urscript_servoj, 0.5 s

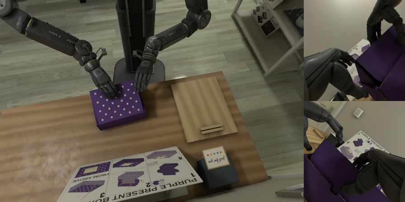R joints 76 48 -122 118 -32 -39 114, 467 -67 912, 36 34 -87, 70 51 49, 50, tips 13 7 105, 18 70 105, 3 70 105, -11 66 102, -23 69 93. L joints -5 26 -46 117 -64 -40 73, 445 46 913, 74 -12 -66, -63 20 -75, 70, tips 12 2 104, 18 -80 105, 3 -81 105, -11 -81 102, -24 -82 89. Torso joints 787. Base. Camera 839 91 1636, -41 1 -91, -2 100 2
servoj([1.3325, 0.8414, -2.1296, 2.0672, -0.5628, -0.6745, 1.9862]) # right
rq_move(97) # right
set_thumb([0.013, 0.007, 0.105]) # right
set_index([0.018, 0.070, 0.105]) # right
set_middle([0.003, 0.070, 0.105]) # right
set_ring([-0.011, 0.066, 0.102]) # right
set_little([-0.023, 0.069, 0.093]) # right
servoj([-0.0806, 0.4475, -0.8097, 2.0500, -1.1111, -0.6948, 1.2763]) # left
rq_move(35) # left
set_thumb([0.012, 0.002, 0.104]) # left
set_index([0.018, -0.080, 0.105]) # left
set_middle([0.003, -0.081, 0.105]) # left
set_ring([-0.011, -0.081, 0.102]) # left
set_little([-0.024, -0.082, 0.089]) # left
set_torso([0.787])
set_base([0.000, 0.000, 0.0000])

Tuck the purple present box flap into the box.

servoj([1.3284, 0.8425, -2.1269, 2.0669, -0.5716, -0.6772, 1.9867]) # right
rq_move(164) # right
set_thumb([0.013, 0.016, 0.105]) # right
set_index([0.018, 0.065, 0.105]) # right
set_middle([0.003, 0.067, 0.105]) # right
set_ring([-0.011, 0.063, 0.102]) # right
set_little([-0.023, 0.065, 0.091]) # right
servoj([-0.0806, 0.4473, -0.8098, 2.0496, -1.1120, -0.6947, 1.2765]) # left
rq_move(34) # left
set_index([0.018, -0.081, 0.105]) # left
set_little([-0.023, -0.082, 0.089]) # left
